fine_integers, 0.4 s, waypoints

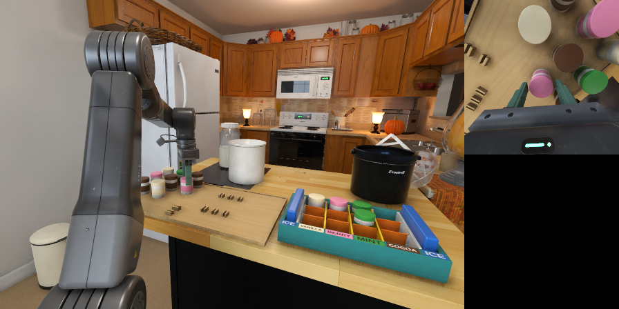R 391 418 63, 0 0 -100, 24 97 0, 57. Base. Camera 66 -331 337, 56 80 -22, 82 -57 2
39123,41805,6272,-3811,-31179,-39,5735,0,0,0

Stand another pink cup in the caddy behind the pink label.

39124,41805,6344,-3809,-31169,12,4335,-2,-8,-1
